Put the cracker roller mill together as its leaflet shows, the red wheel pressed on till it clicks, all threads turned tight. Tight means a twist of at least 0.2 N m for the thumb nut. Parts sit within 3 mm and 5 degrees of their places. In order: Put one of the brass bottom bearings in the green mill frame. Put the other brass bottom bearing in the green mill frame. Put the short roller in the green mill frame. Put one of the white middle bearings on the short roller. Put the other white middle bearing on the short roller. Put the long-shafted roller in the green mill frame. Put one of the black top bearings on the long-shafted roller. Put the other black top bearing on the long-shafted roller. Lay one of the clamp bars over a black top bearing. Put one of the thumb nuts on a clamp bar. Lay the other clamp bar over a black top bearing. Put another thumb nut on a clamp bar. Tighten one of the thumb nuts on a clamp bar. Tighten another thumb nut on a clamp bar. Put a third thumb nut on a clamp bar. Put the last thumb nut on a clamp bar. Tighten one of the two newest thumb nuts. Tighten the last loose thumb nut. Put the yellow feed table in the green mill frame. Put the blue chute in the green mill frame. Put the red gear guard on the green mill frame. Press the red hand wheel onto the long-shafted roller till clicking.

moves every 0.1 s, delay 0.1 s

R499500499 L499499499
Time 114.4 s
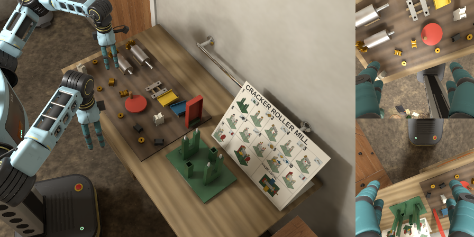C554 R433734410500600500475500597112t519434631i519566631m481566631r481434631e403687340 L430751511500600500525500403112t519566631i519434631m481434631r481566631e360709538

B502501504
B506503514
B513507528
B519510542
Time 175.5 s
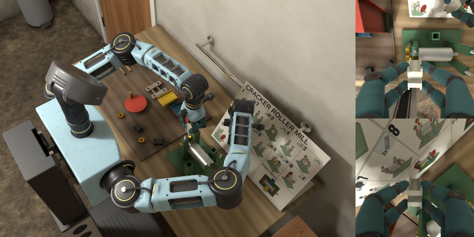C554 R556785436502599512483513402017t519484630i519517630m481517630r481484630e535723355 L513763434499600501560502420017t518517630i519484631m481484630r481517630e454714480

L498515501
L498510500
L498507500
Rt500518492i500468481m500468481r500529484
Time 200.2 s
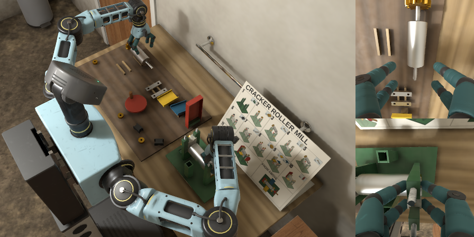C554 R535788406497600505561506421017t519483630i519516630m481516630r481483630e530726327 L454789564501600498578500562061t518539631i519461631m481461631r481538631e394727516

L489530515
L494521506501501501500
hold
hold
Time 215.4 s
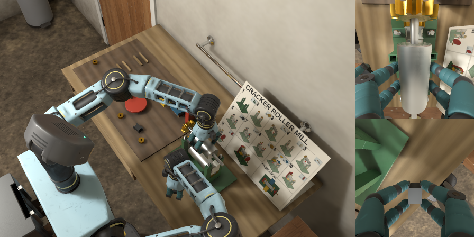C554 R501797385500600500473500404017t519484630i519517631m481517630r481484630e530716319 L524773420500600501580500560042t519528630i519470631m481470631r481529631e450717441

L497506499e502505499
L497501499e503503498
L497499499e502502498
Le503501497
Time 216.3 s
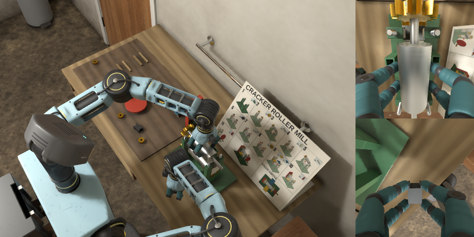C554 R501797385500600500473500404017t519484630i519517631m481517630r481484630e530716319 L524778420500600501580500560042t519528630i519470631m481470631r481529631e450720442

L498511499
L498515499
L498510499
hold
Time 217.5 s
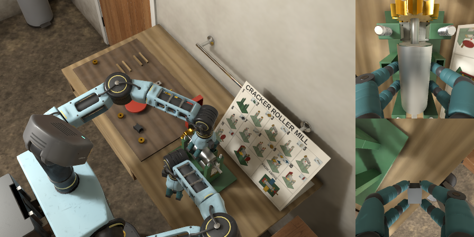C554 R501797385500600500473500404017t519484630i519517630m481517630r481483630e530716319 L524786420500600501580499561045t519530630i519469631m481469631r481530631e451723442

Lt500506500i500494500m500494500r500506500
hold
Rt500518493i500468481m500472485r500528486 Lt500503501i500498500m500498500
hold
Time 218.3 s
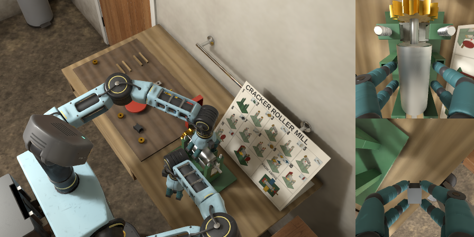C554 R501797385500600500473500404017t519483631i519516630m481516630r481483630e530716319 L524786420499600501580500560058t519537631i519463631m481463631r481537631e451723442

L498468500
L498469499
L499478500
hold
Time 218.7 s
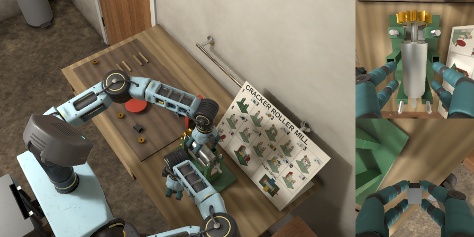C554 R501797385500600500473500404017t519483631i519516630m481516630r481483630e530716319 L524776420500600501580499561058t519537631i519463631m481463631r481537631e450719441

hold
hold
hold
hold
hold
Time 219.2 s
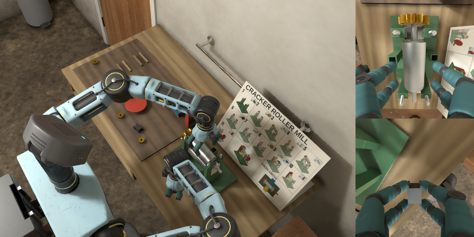C554 R501797385500600500473500404017t519483631i519516630m481516630r481483630e530716319 L524774420500600501580500560058t519537631i519463631m481463631r481537631e450718441

L497499500
hold
hold
hold
R503490502500507500500 L490494506500499500500t500494500i500506500m500506500r500494500e493493507
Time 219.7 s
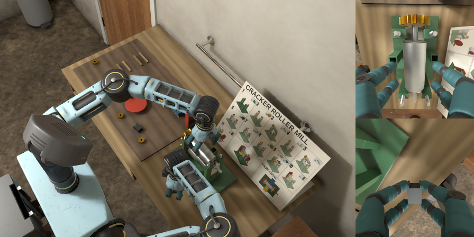C554 R501797385500600500473500404017t519483631i519516630m481516630r481483630e530716319 L524774420500600501580500561058t519537631i519463631m481463631r481537631e450718441

R508479505500516500500 L480488513500498500500t500488500i500512500m500512500r500488500
R514464509500528500500e495484496 L464485524500497500500t500492500i500508500m500508500r500492500
R518453512500538500500e493479495 L451487533500497500500t500492498i500514498m500514498r500486498
R523446514500546500500e491477497 L441495541500496500500t500497500i500504500m500504500r500496500
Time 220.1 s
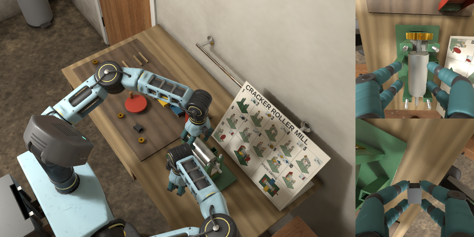C554 R505788387500600500451500413017t519483631i519516630m481516630r481483630e529713318 L516770425500600501578499563040t519528631i519472631m481472631r481528631e444714447

R525446516500550500500e491479501 L436505544499496501500t500490498i500514497m500514497r500486497
R527456517500553500500e491482506 L436517544499495501500t500479493i500528489m500528488r500472489
R528468517500554500500e492486511 L438528542499496501500t500501501i500497501m500497501r500503501
R530481517500555500500e493490514 L440536541500496501500
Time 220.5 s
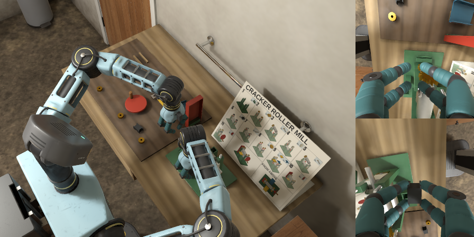C554 R514771394500600501409500459017t519483631i519516630m481516630r481483630e526705318 L493773440501600501575499567004t519512627i519492626m481492626r481508626e423713463

R530490516500556500500 L441539540500496502500
R530496516500556500500 L442541539500496502500t500505501i500492502
R529499516500555500500 L444543537500496501500
R526502515500550500500 L450546533500496501500
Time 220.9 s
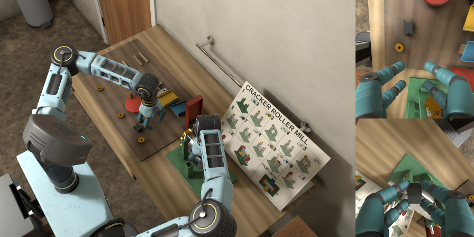C554 R525767400499600500404499528017t519483631i519516630m481516630r481483630e523702323 L472787454501600500571499570032t519524631i519476631m481476631r481524631e400721472

R523504513501545500500 L458547527500497501500
R519506509501535499500 L469542519500498501500
R514505506501526499500 L480533512
R508503502500515499500 L490519505
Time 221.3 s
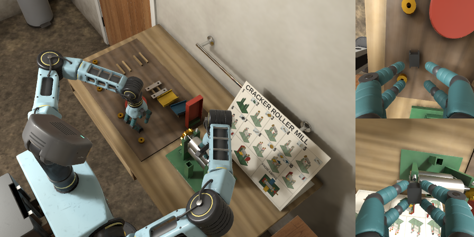C554 R533768405499600501431499573017t519483631i519516630m481516630r481483630e522703329 L457803463500600500569500573033t519525631i519476631m481475631r481524631e384729472

L495508501
hold
hold
L500499499
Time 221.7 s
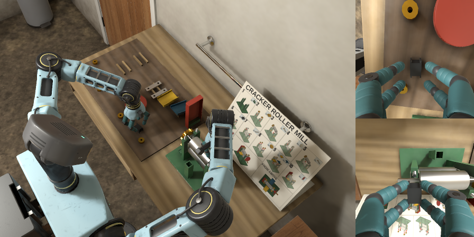C554 R535769406500600500439500579017t519483631i519516630m481516630r481483630e522704330 L456807464500600500569500573033t519525631i519476631m481475631r481524631e382731472

hold
Ri500471483
R500500498 L501499499
R501500498 L502499498
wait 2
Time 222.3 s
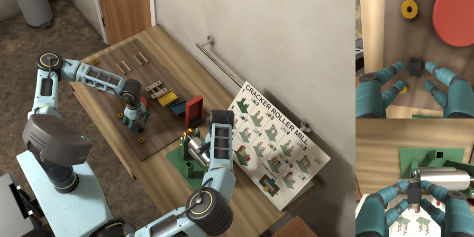C554 R535769406500600500438500579017t519483631i519516630m481516630r481483630e522704330 L456807464500600500569500573033t519525631i519476631m481475631r481524631e383731472

hold
hold
R499508498 L499508499e506498500
R499516498500501500500e501504504 L499517500
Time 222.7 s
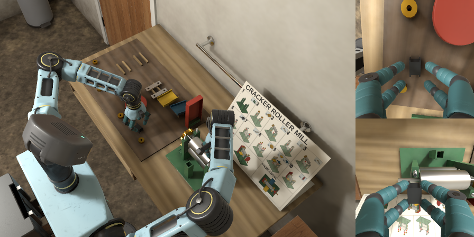C554 R535769406500600501438500579017t519483631i519516630m481516630r481483630e522704330 L456807464500600500569500573033t519525631i519476631m481475631r481524631e383731472

R500519499 L499520500
R500515499 L500516499
R499510499500500500500 L500510498
R499507498
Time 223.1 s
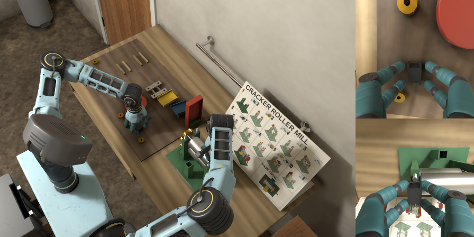C554 R535776406500600500439500579017t519483631i519516630m481516630r481483630e522705331 L456814464500600500569500573033t519525631i519476631m481475631r481524631e385731473

L499500499
hold
hold
hold
R500502499 Lt500494500i500505500m500505500r500495500
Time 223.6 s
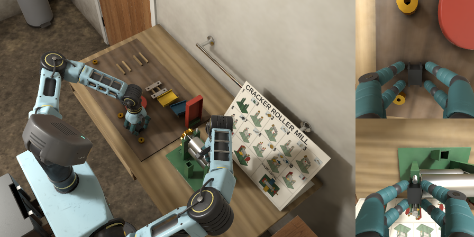C554 R535777406500600500439500579017t519483631i519516630m481516630r481483630e523706331 L456815464500600500569500573033t519525631i519476631m481475631r481524631e385731473

R500504499
Lt500494500i500505500m500505500r500495500
R499502498 Lt500496500i500505500m500505500r500495500
Rt500519492r500528485 Lt500492497i500512496m500512496r500489496
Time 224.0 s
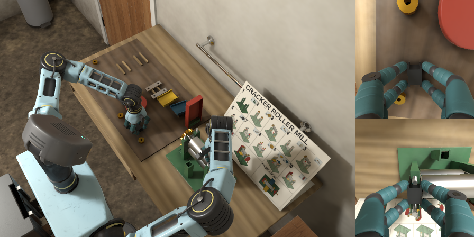C554 R535778406500600500439500579017t519483631i519516630m481516630r481483630e523706332 L456814464500600500569500573022t519519631i519480631m481480631r481520631e385731473

Lt500483493i500525489m500525489r500476489
Rt500520491i500470483m500472485r500529484 Lt500479489i500531483m500531483r500470484
L500497499t500482492i500528486m500528486r500473487
L500488499m500527487r500475488
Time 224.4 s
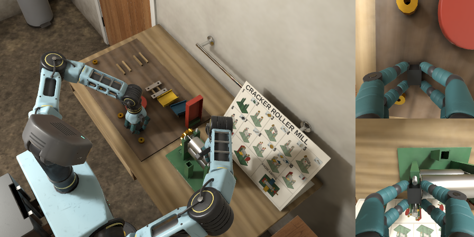C554 R535778406500600500439500579017t519483631i519516630m481516630r481483630e523706331 L456814464500600500569500573017t519515630i519482631m481483631r481517630e385731473

Ri500469482m500471484r500530483 L500477499i500529485m500528486r500474487
L500471499
L500471498
Rt500521490r500531483 L500480499
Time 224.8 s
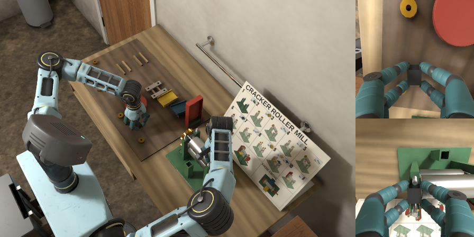C554 R535778406500600500439500579017t519483631i519516630m481516630r481483630e523706331 L456807464500600500569499573017t519516630i519482631m481483631r481517630e383730472

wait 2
Ri500468481m500470483r500531482
hold
Rt500517493i500474487m500476488r500525487 L500497498500499500500
Rt500506498i500491497m500492497r500509497 L504488496500496500500
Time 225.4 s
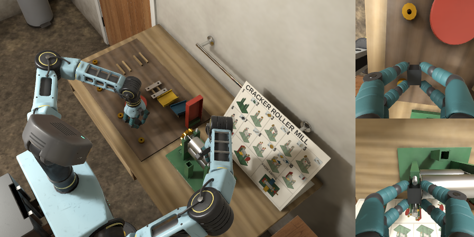C554 R535778406500600500439500579017t519483630i519516630m481516630r481483630e523706331 L456803465500600500569500573017t519516630i519482631m481483631r481517630e382729472

Rt500499500i500501500m500501500r500499500 L510476493500492500500
Rt500497500i500503500m500503500r500497500 L518459488500487500500
R500500499t500496500i500505500m500505500r500496500 L525447484500482500500
R500492498t500482500i500519501m500518501r500483500 L534442479500476500500
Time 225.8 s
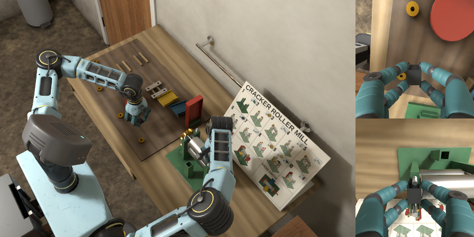C554 R535778406500600500439500579021t519481631i519518629m481518630r481481631e523706331 L459796463500600500562500579017t519516630i519482631m481483631r481517630e385727472

R501482498t500478500i500529501m500523501r500479500 L543443474500470500500
R504473495500501500500t500484500i500521501m500517501r500483500 L552450468500463500500e556467488
R507470492500503500500i500509500r500491500 L558458463499458500500
R514476486500505500500t500499500 L563468461499454499500
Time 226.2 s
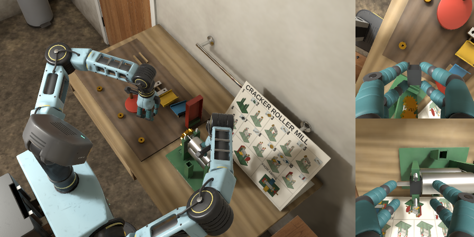C554 R535773406500600500439500579063t519461631i519540631m481538631r481463631e522704331 L474776455500600500530500595017t519516630i519482631m481483631r481517630e399717471

R519484482500506500500i500499500 L566477460499452499500
R520495481500506500500 L565488460499453499500
R518501483500506500500 L561497463500456499500
R511503489 L548505471500465498500
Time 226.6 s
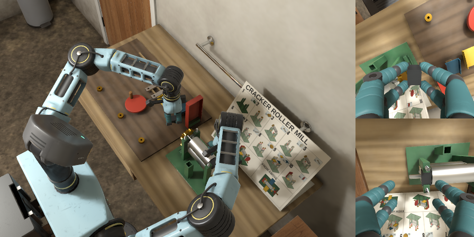C554 R541766400500600500445500583066t519459631i519541631m481540631r481460631e523703326 L498766442499600499473500596017t519516630i519482631m481483631r481516630e424709461

L534510479500475498500
L517509489500486498500
hold
hold
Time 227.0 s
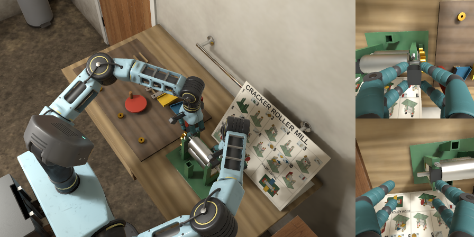C554 R545767398500600500448499585066t519459631i519541631m481540631r481460631e524703324 L513769434500600499441500581017t519516630i519482631m481483631r481516630e438710452

hold
hold
hold
L499500500
hold
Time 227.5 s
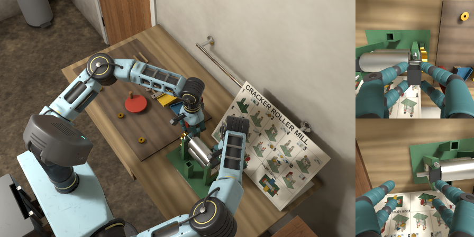C554 R545767398500600500447500585066t519459631i519541631m481540631r481460631e523703324 L513769434501600500440501580017t519516630i519482631m481483631r481517630e438710452

L498500501
hold
hold
L498500500
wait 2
L499508500
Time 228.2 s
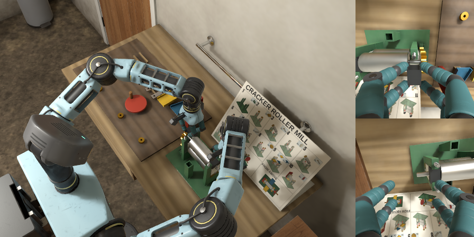C554 R545767398500600500447500585066t519459631i519541631m481540631r481460631e524703324 L513769434501600500440501580017t519516630i519482631m481483631r481517630e437710452

L499516500
L498518500499500500500
L499514499
L498509499
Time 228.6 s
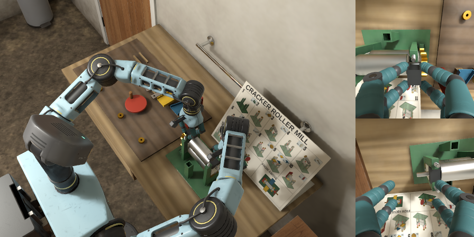C554 R545767398500600500447500585066t519459631i519541631m481540631r481460631e524703324 L513774434501600499440501580017t519516630i519482631m481483631r481516630e438712453

R498499500 L499506499t500484493i500529484m500528485
L499503500
hold
Lt500481492i500531483m500530484r500471485
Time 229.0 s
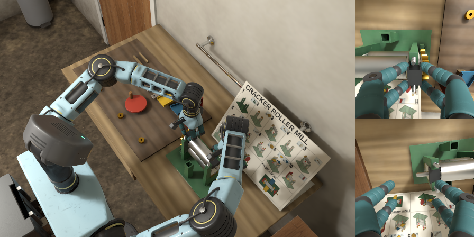C554 R544767398500600500447500585066t519459631i519541631m481540631r481460631e523703324 L513776434501600499440502580017t519516630i519483630m481484630r481517630e438713453

L499502500t500480491i500533481m500531482r500469483
Lt500479491m500532482
hold
L499501501
L499500502
L500500501
L501501499
